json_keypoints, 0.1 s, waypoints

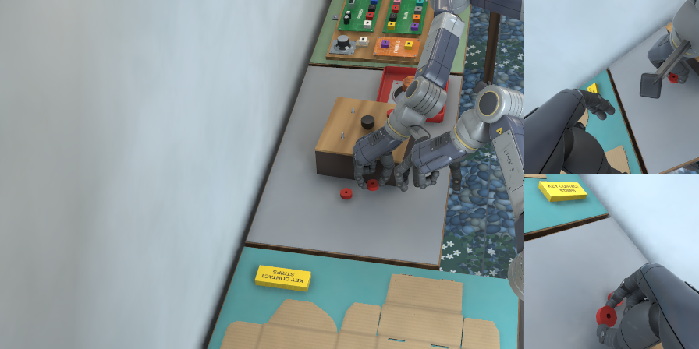R 524 45 54, 0 0 -100, 96 28 0, 11, tips 15 28 124, 16 64 125, 7 44 67, -10 40 59, -21 40 54. L 402 185 191, 0 0 -100, -100 0 0, 84, tips 15 3 125, 24 -96 125, 7 -96 125, -10 -40 66, -21 -39 59. Base. Camera 424 1342 1288, 19 -71 -67, -98 -17 -10
{"right": {"points": [523.9, 45.0, 173.7, 509.6, 40.8, 53.6, 539.4, 49.3, 53.7], "thumb": [14.7, 27.9, 123.9], "index": [15.8, 64.0, 125.3], "middle": [6.5, 43.6, 67.3], "ring": [-9.8, 40.2, 59.5], "little": [-21.1, 39.6, 54.4]}, "left": {"points": [402.0, 185.2, 311.1, 349.8, 185.3, 191.3, 453.3, 185.0, 190.9], "thumb": [15.0, 2.6, 124.6], "index": [23.9, -95.8, 125.5], "middle": [6.9, -96.2, 124.9], "ring": [-10.2, -39.8, 66.4], "little": [-21.3, -39.4, 59.5]}, "base": [0.0, 0.0, 0.000]}

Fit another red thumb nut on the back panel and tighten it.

{"right": {"points": [525.4, 42.1, 194.8, 515.3, 39.4, 74.8, 534.5, 44.9, 74.7], "thumb": [15.8, 38.5, 121.4], "index": [17.2, 53.1, 122.3], "middle": [6.5, 43.6, 65.3], "ring": [-9.8, 40.8, 57.7], "little": [-20.7, 39.6, 53.7]}, "left": {"points": [401.1, 184.8, 311.1, 349.9, 185.8, 191.0, 452.9, 184.6, 191.3], "thumb": [15.1, 2.9, 124.4], "index": [23.9, -95.7, 125.4], "middle": [6.9, -96.4, 124.9], "ring": [-10.3, -39.8, 66.5], "little": [-21.0, -39.4, 59.5]}, "base": [-0.4, -0.2, 0.000]}
